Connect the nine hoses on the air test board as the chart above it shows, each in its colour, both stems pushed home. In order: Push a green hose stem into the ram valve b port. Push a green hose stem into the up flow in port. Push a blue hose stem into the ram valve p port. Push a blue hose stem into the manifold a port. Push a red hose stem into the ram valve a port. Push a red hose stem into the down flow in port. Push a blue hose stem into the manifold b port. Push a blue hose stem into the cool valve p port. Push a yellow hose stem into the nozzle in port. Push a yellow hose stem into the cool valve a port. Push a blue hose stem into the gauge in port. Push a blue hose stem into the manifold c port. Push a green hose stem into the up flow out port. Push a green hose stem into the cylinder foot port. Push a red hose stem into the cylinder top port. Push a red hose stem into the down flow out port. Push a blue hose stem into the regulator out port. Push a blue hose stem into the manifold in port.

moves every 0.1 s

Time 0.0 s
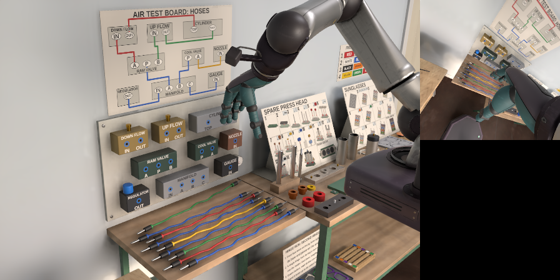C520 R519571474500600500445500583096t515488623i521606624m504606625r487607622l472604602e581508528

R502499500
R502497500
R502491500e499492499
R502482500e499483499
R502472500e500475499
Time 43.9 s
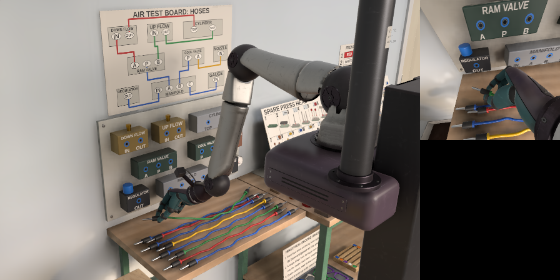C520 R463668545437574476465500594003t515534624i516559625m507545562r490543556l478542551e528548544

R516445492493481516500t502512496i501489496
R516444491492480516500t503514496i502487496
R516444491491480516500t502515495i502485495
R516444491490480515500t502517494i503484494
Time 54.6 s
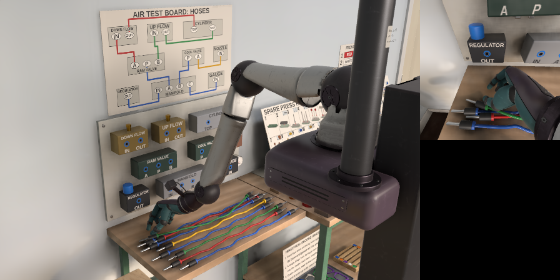C520 R456681544446579472454500589009t515530624i516564626m506544574r490540566l479539560e529560544

hold
hold
hold
Rt500505500i500496500
hold
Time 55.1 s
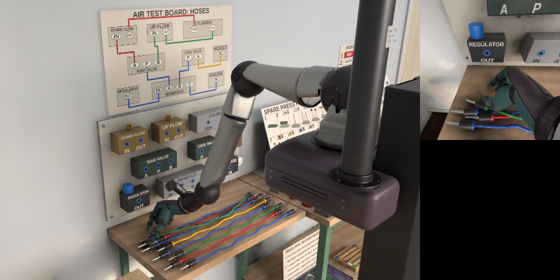C520 R456681544446579472454500589008t515531624i516563626m506544574r490540566l479539560e529561544

Rt500505500i500495500
Rt499505500i500495500
Ri500495500
Rt499504500i500495500
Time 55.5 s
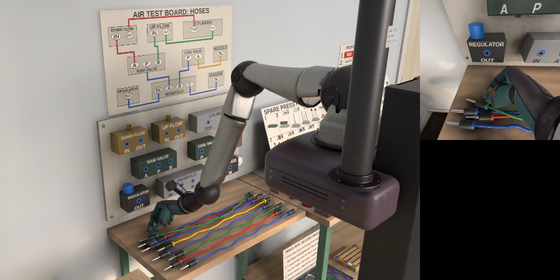C520 R456681544446579472454500589000t516537625i516557626m506544574r490540566l479539560e529561544

Rt500505500i501495500
Rt500505500i501496500
Rt500502499
Rt500509497i501490497m500500499r500500499l500500499
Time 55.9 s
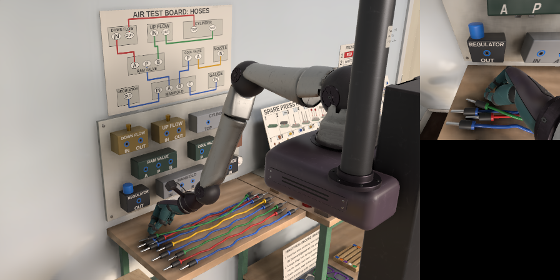C520 R456681544446579472454500589000t516540625i517553626m506544574r490540566l479539560e529561544

Rt501515494i503483493m500500497r500500497l500500497
Rl501500497
Rt500506498i500495498m500500497r500500497l501501497
Rt499504499i495498499m500500497r500500497l501501497
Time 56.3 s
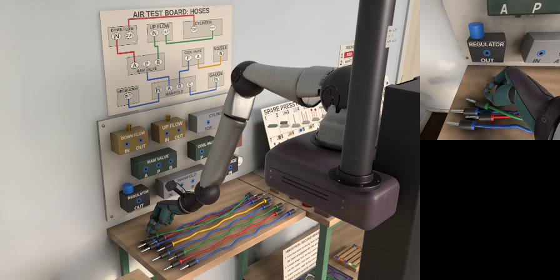C520 R456681544446579472454500589000t516542624i522550626m506544571r490540563l479539557e529561544

Rt499503499i496497499m500500497
Ri500496499
Rt500499499i500499499m501500500r500500501l500500501
Rt500493500i499507500m500500503r500500502l500500503
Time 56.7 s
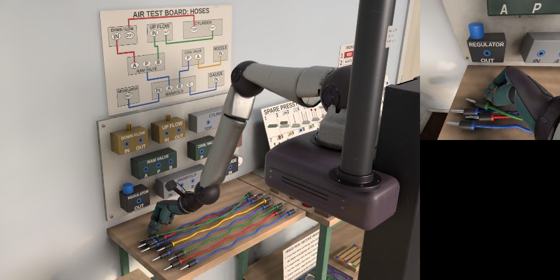C520 R456681544446579472454500589000t515541624i518552626m506544569r490540561l479540555e529561544

Rt500489500i499513500m500500505
Ri498514500m500500505r500500502l500500503
Rt500493500i499509499m500500503r500500502
Rt500496500r500500502
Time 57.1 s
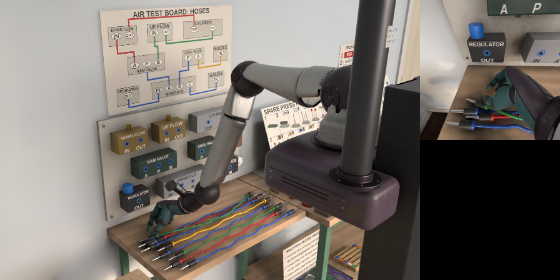C520 R456681544446579472454500589007t515531624i516563626m506544574r490540563l479540558e529561544

Rt500497500i499501500r500500502l500499501
Rr500500502
R501497500t500499501
R501493500t500500501
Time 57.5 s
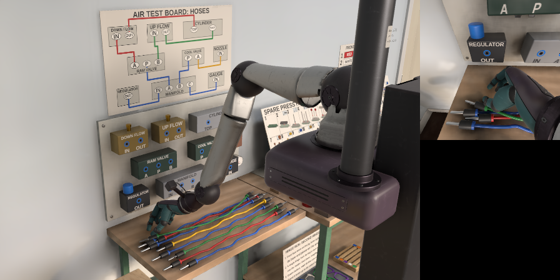C520 R456681544446579472454500589011t515528624i515564626m506544574r490540566l479539559e529561544

R501487500t500501500
R501481500t500502500
R501477499
R501476499
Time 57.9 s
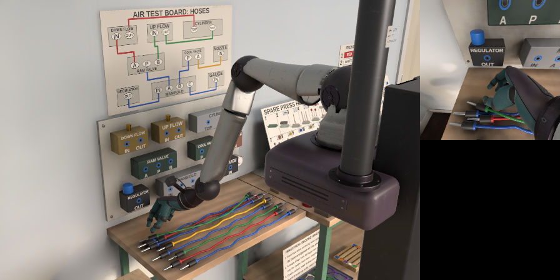C520 R456678544446579472454500589010t515529624i515564626m506544574r490540566l479539559e529556545

R501479499
R501484500
R501490500
hold
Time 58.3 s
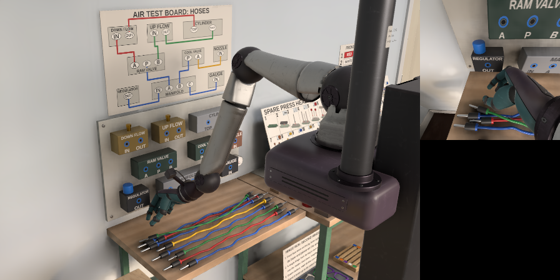C520 R456671544446579472454499589009t515530625i515564626m506544574r490540566l479539559e529551545

hold
hold
R501499499
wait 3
R503500496499498501500
R505501492499497501500
